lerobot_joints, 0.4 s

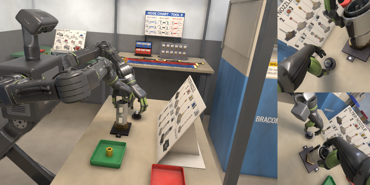R joints 106 22 -92 113 72 -71 66, 431 38 137, 0 -1 -100, 86 50 -1, 49, tips 15 16 124, 24 80 125, 6 79 125, -10 40 64, -21 39 58. L joints 113 53 -120 114 76 -43 38, 493 177 59, 0 -1 -100, -87 50 -1, 50, tips 14 -14 124, 24 -78 126, 6 -79 125, -10 -41 61, -22 -40 56. Torso joints 350. Base. Camera 581 -942 572, -7 94 -35, 99 10 6
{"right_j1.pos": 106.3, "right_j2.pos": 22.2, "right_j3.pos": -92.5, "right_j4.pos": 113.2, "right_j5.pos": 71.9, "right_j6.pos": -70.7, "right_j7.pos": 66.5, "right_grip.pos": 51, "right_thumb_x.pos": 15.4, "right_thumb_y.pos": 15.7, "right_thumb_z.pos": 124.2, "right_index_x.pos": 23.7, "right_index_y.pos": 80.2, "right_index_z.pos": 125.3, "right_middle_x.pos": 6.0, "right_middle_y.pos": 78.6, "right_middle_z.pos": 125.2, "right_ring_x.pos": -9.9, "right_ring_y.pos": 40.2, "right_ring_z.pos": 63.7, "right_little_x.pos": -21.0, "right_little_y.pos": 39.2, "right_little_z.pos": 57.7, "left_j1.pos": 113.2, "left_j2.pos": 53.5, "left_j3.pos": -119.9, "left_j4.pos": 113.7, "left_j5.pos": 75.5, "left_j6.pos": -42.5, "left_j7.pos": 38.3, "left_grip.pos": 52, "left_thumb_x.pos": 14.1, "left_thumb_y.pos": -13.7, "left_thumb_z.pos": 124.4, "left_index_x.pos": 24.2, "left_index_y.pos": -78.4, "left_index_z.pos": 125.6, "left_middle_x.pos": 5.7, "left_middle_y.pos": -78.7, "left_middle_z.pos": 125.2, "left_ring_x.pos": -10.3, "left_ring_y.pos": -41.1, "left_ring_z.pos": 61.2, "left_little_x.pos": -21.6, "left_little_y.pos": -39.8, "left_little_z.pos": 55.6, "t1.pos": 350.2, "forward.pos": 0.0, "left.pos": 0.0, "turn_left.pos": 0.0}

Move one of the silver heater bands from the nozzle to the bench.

{"right_j1.pos": 111.5, "right_j2.pos": 22.0, "right_j3.pos": -87.6, "right_j4.pos": 109.7, "right_j5.pos": 80.1, "right_j6.pos": -74.3, "right_j7.pos": 62.0, "right_grip.pos": 35, "right_thumb_x.pos": 18.8, "right_thumb_y.pos": 55.5, "right_thumb_z.pos": 110.9, "right_index_x.pos": 21.8, "right_index_y.pos": 57.1, "right_index_z.pos": 120.3, "right_middle_x.pos": 6.0, "right_middle_y.pos": 56.6, "right_middle_z.pos": 118.3, "right_ring_x.pos": -9.8, "right_ring_y.pos": 40.2, "right_ring_z.pos": 59.1, "right_little_x.pos": -20.4, "right_little_y.pos": 39.5, "right_little_z.pos": 54.8, "left_j1.pos": 124.5, "left_j2.pos": 62.8, "left_j3.pos": -118.4, "left_j4.pos": 118.9, "left_j5.pos": 86.5, "left_j6.pos": -51.7, "left_j7.pos": 30.8, "left_grip.pos": 50, "left_thumb_x.pos": 14.9, "left_thumb_y.pos": -14.9, "left_thumb_z.pos": 124.4, "left_index_x.pos": 24.2, "left_index_y.pos": -78.0, "left_index_z.pos": 125.6, "left_middle_x.pos": 5.9, "left_middle_y.pos": -78.3, "left_middle_z.pos": 125.2, "left_ring_x.pos": -10.3, "left_ring_y.pos": -41.3, "left_ring_z.pos": 63.9, "left_little_x.pos": -21.5, "left_little_y.pos": -39.5, "left_little_z.pos": 58.8, "t1.pos": 350.3, "forward.pos": 0.0, "left.pos": 0.0, "turn_left.pos": 0.0}
